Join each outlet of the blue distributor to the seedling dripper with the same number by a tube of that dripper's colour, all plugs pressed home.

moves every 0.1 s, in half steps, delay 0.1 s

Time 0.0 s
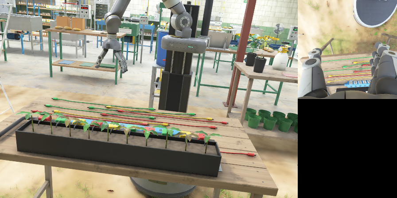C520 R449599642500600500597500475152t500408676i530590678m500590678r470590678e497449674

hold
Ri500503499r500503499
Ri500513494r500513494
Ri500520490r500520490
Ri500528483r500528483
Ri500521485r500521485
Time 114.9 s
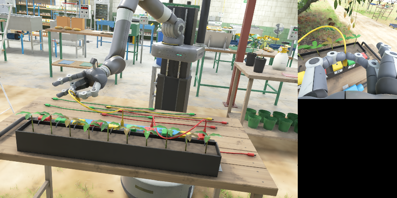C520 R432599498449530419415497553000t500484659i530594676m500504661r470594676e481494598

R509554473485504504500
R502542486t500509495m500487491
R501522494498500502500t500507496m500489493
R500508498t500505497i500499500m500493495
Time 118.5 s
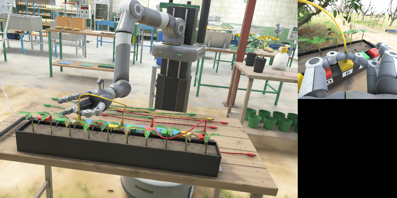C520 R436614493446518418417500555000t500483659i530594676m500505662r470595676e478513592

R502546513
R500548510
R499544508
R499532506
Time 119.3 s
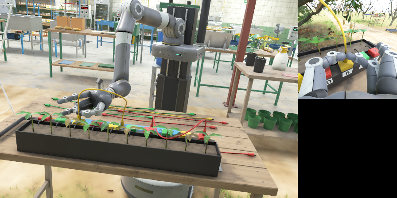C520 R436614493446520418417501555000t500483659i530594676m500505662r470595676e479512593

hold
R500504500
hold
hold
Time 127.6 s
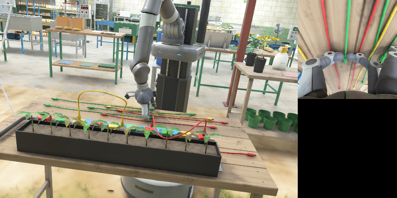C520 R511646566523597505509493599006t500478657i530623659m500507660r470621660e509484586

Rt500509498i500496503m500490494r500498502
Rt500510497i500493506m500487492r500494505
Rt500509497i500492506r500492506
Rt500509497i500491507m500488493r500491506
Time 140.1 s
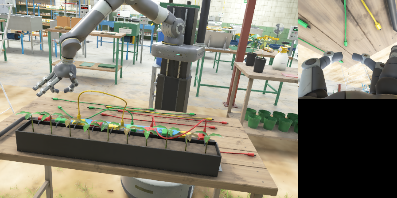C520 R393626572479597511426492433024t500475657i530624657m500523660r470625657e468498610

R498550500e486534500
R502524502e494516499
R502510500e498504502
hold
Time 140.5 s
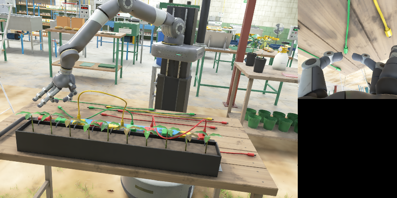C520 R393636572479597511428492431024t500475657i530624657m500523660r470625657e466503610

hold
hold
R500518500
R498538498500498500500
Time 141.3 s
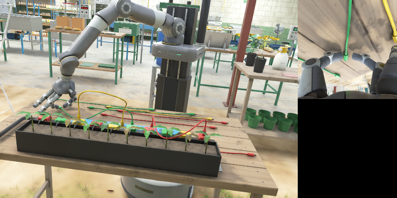C520 R392645572479597510428492431024t500475657i530624657m500523660r470625657e464511609

R500516500
hold
hold
Rt500499502
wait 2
Rt500498502
hold
Rt500503501m500495500
Rt500504501
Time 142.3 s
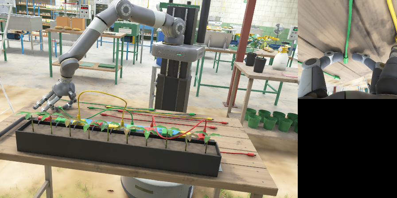C520 R392646572479597510428492431024t500476657i530624657m500523660r470625657e464512609

Rm500495500
Rt500503501m500495500
Rt500502501m500495500
Rt500502501m500495500
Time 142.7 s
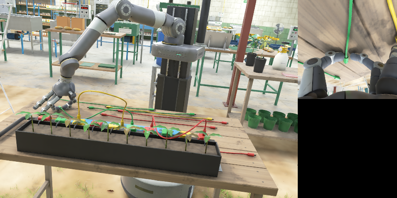C520 R392646572479597510428492431013t500480657i530624657m500516660r470625657e464512609

Rt500503501m500495500
Rt500503501m500495500
Rt500503501m500495500
Rt500499500m500499499
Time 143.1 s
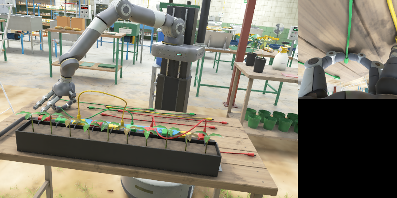C520 R392646572479597510428492431006t500482657i530624657m500511660r470625657e464512609

Rt500502498i500496503m500494496r500497502
Rt500505497i500493506m500490494r500493506
Rt500507497i500493506m500489494r500493506
R500500500t500508497i500492506m500489494r500492506
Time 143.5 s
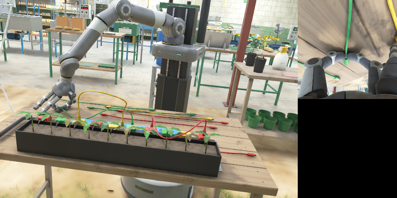C520 R392647572479597510428492431002t500483656i530620661m500508658r470621660e464512608

R500488500i500492506r500492506
R500462500t500507498i500492506m500491496r500492506
R500434500500502500500t500504499i500492505m500494498r500492505
R500410500500504500500t500503499i500492505m500495498r500492505
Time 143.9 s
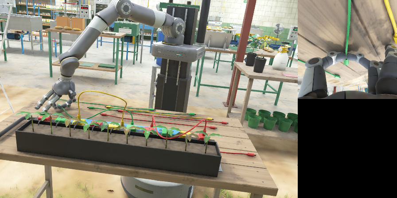C520 R392641572479597510428491431000t500484657i530611668m500508659r470611668e465506609

R507400497498510498500t500504498i500492505m500494497r500492505
R516396491495520493500t500505498i500492505m500492496r500492505
R527406484491526490500t500506497i500494503m500491495
R536424478490530490500t500507497i500497501m500490495
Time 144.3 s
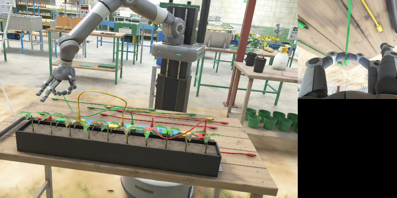C520 R394620570482598509421491439001t500484657i530601674m500508659r470601674e470491613

R545442471490534490500t500508496i500499500m500488493r500499500
R557456463488534490500i500497501m500487493
R568468457486534489500t500508496i500496502r500499500
R577480452485534491500r500497501
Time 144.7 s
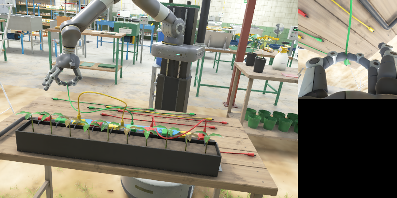C520 R406608563490599503408492462000t500485657i530597675m500508659r470599675e475482614

R584488447483532491500e526468500
R589492444481530493500r500497501e528466505
R591492444481528495500e532464503
R591492444478528496500
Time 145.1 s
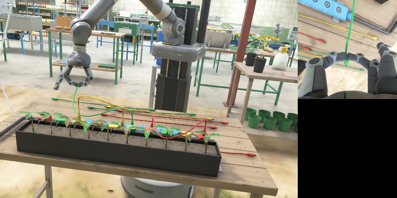C520 R424605551495600492401494486000t500485658i530595676m500508660r470595676e482474613

R591492444476526496500
R591492444476526498500i500499500m500488493r500499500
R588492446474524500500t500509495m500487492
R591492444472522499500t500508496m500488493
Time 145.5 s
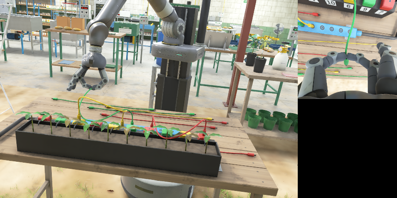C520 R444603538493597476400495508000t500485658i530594677m500508660r470594676e491466613

R591494444469522501500t500507496m500489494
R589494444469520505500t500505498m500493497
R591492444468518507500m500492496
R588492446468518507500m500493497
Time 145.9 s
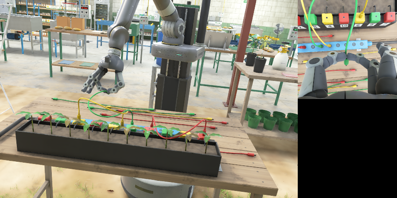C520 R464602526485589456403496525000t500485658i530594677m500508660r470594676e501462611

R586494448466516508500t500506497m500491495
R584494447466514510500t500505497m500492496
R584494447468514511500t500506497m500491495e549514454
R582494447467514513500t500507496m500490494r500501500
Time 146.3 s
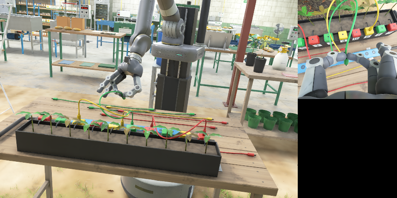C520 R483600514474575439407498537000t500485658i530594677m500508660r470594676e510463603

R582494449467512515500m500488493
R579494451467512517500t500508495m500487492
R579494451467512517500t500509495m500486492
R579496451467510517500
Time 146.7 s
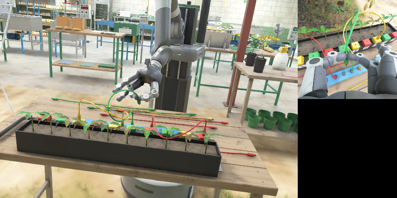C520 R500598503460555426411499546000t500485658i530594677m500508660r470595676e522471591

R580496447467510517500
R585498443466510519500
R580512445471510517500
R566542448480508513500
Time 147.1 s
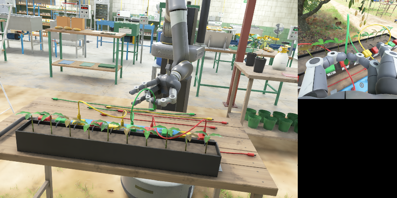C520 R518597491449531419415500553000t500485658i530594677m500507660r470595676e537486578

R541558460486504508500
R516554476
R502538488
R499518494t500508496m500488493r500499500
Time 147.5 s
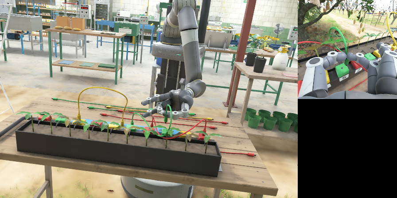C520 R525607484445521419417500556000t500485658i530594677m500508660r470595676e543502571

Rt500506497m500492495
R498500500t500505498m500493497
Rm500493496
hold
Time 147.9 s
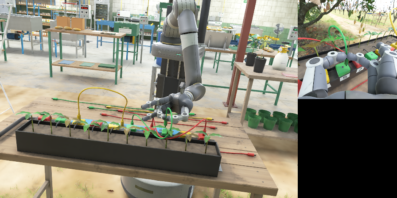C520 R525609483446521419417500556000t500485659i530594677m500508661r470594676e542503571

R500500500
hold
hold
hold
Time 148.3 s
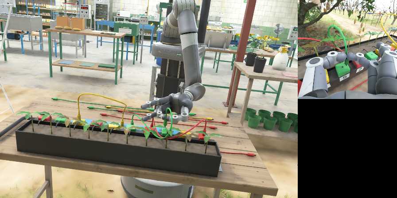C520 R525609483446521419417500556000t500485659i530594677m500508661r470594676e542503571

R511502496
R521504494
R519504495
R511506498500500502500
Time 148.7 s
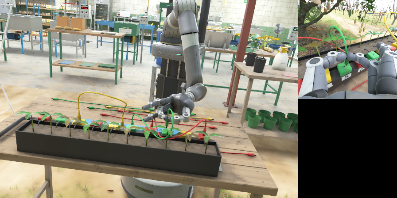C520 R528610482446521419417500556000t500485659i530594677m500508661r470594676e544504570

R500508498
R497510495
R497508495
R497510495
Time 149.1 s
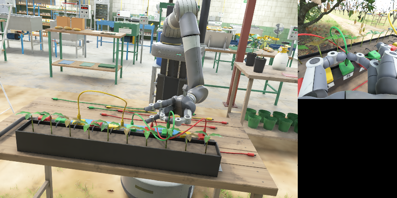C520 R528611481445521419417500556000t500485659i530594677m500508661r470594676e545506570

R496510497
R498510500
R501508504t500505497m500492496r500501500
R504510511t500506496i500501500m500490494
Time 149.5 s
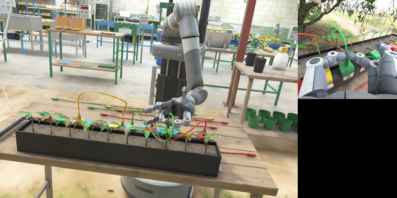C520 R528613481445521419417500556000t500485659i530594677m500508661r470594676e545507569

R506512513t500507496m500489494
R504512515t500508495m500488493
R502512513t500509495m500487492
Rt500510494m500486491
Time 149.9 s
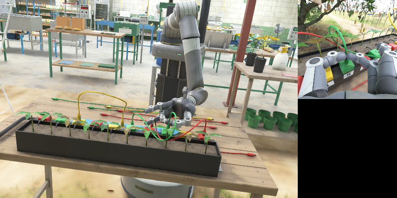C520 R529613482446520418417500555000t500484659i530595676m500507660r470594676e545508569

Rt500508495i500502499m500490494r500502499
Rt500506497i500506497m500494497r500506497
R499512508t500505497i500511494r500511494
R500522510i500512493r500513493
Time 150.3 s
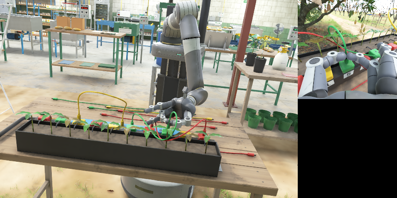C520 R529613482446520418417500555000t500484659i530598675m500507661r470597675e545508569

R500532512i500510494r500512494
R500538514i500507496r500509495
R499546516
R502542513
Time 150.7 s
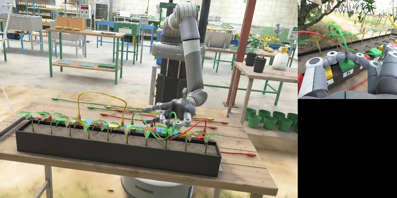C520 R528615483446519418417500555001t500483660i530611668m500508661r470610669e546510569

R502544513t500507496i500499500m500492496r500500499
Rt500508495i500498501m500491495r500499501
R500542510i500497502r500498501
R501530506t500509495i500496502m500490494r500497502
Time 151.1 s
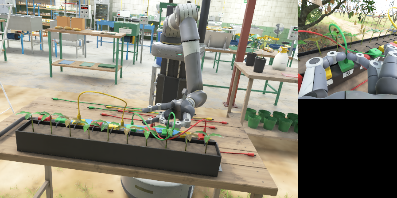C520 R528615483446518418417500555001t500483660i530610668m500508660r470609669e546511569

R501516504i500495503m500489494r500497502
R502508502i500495503r500496502
R502502500t500510494i500496503m500488493r500496502
Ri500495503m500487493r500496502
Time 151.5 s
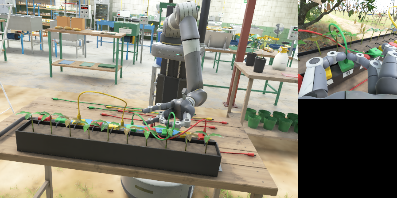C520 R528615483446521419417500556001t500484660i530605671m500508660r470604672e545509569

R502502500t500511493i500495502m500486492r500496502
Ri500496502m500485492r500495502
Ri500496502r500495502
Rm500486492
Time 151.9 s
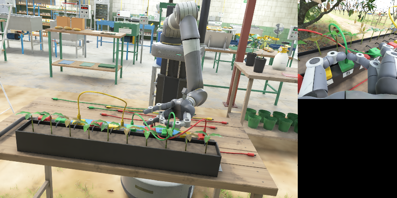C520 R528615483446521419417500556000t500484660i530599674m500508660r470597675e545509569

R502500500t500506495i500505497m500492495r500506497
Rt500498497i500517490m500505498r500516491
Rt500492499i500524485m500514500r500522487
Rt500491500i500519487m500515501r500518488
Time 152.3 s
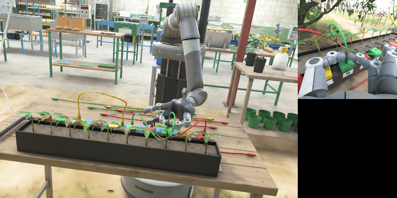C520 R528615482446521419417500556007t500482658i530613666m500512659r470610668e545509569

Rt500492500i500512490m500512501r500518485
R498500500t500496499m500505500r500515486
Rt500499499m500501500r500513488
Rr500509492
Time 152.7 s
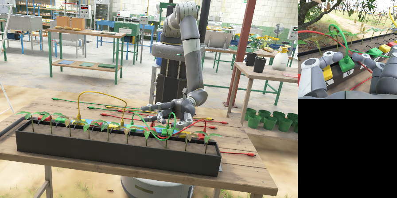C520 R528615482446521419417500555025t500475657i530624657m500523660r470628653e545509569

hold
Rr500501499
Rr500500501
R501498504r500498502
R513492520r500497503e497488504
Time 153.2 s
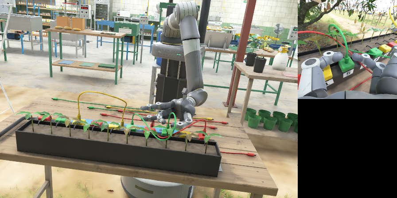C520 R528615482446521419417500556024t500475657i530625657m500523660r470631651e545508569

R524482541r500498502e505476507
R523468555502500498500
R520458562505498495500r500502498
R505454566514494492500r500501499
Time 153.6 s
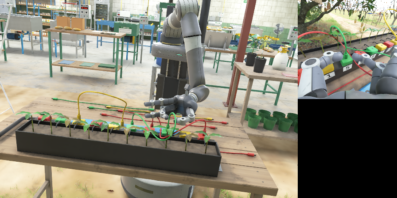C520 R533610492447523419416500555024t500475657i530625657m500523660r470625656e546499572

R491456565522490488500
R478468555529488485500r500500499
R470482546531486485500
R461494538531484485500
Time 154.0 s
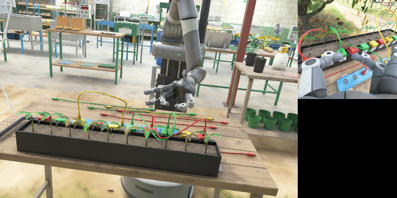C520 R531602505456541420412499548024t500475657i530625657m500523660r470623658e536478583

R453500535531484485500r500503497
R450502534533484487500r500503497
R450504534533482487500r500503497
R449504536532482489500
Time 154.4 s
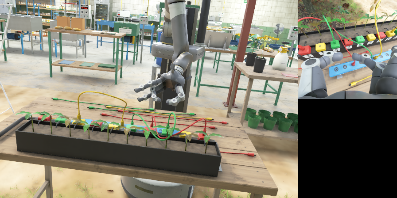C520 R521603513470562428407498537024t500475657i530625657m500523660r470620661e523466595

R449504536532482491500r500503497
R449502536534480492500r500503497
R450502534532478493500r500503497
R448502534531478495500r500506494
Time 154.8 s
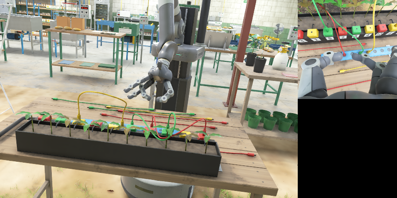C520 R511604521484580442403497522024t500475657i530625657m500523660r470618663e516459605

R447504536531478495500
R449504536529476497500
R449504536527474498500
R449504536526474500500
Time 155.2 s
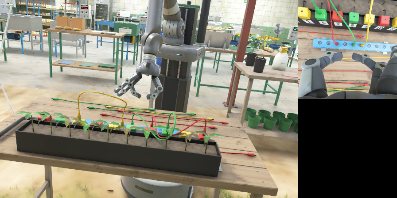C520 R500605529495591458400496504024t500475657i530625657m500523660r470619662e512458609

R451504536526474502500
R453504535524472504500
R452504532521470506500
R452504534521470506500
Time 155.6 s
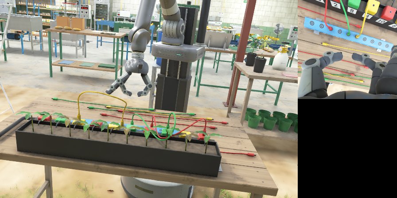C520 R489606537500597475402495482024t500475657i530625657m500523660r470619662e509459609

R453504535521470508500
R454504533517470507500
R456502531515468509500
R456504533515468509500
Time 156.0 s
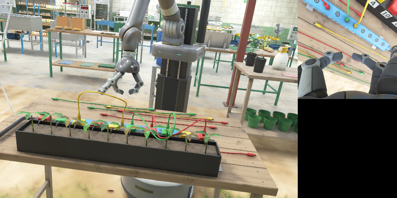C520 R479607545499599488409495458024t500475657i530625657m500523660r470619662e507460608

R456504531515468509500
R458508529512466510500
R463510526510466510500
R467512525509466510500
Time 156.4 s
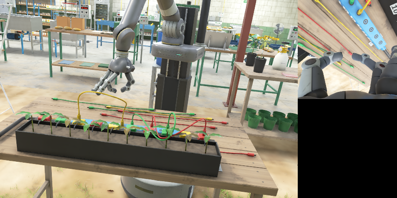C520 R469608552494600497424494436024t500475657i530625657m500523660r470619662e504462607

R468514521506466511500
R472518520506466511500
R474520520507466509500
R479524517507466509500
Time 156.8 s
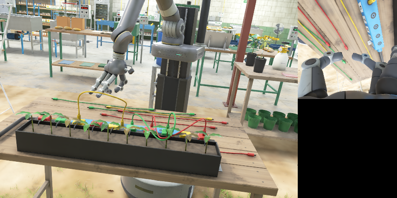C520 R463612557487599500444493418024t500475657i530625657m500523660r470619662e503464606

R479528515504466511500
R484536513502466511500
R485544514502466511500
R486562510501470508500
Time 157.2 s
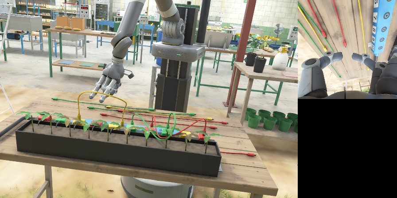C520 R458619560480598499468492406024t500475657i530625657m500523660r470619662e502467603

R489576506501476508500
R493568505501486506500
R500550502
R502528500
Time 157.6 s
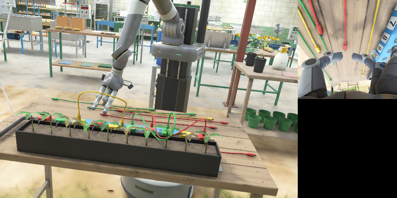C520 R456633561476597496483492402024t500475657i530625657m500523660r470619662e502477594

R500510500498500500500
hold
R500500500
hold
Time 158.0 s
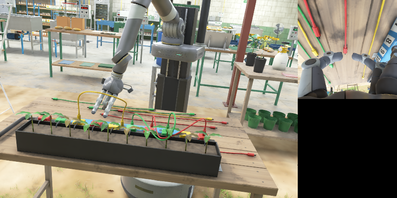C520 R456636561476597495483491402024t500475657i530625657m500523660r470619662e501478593

R500500500
R500502500
R502518500
R502536500
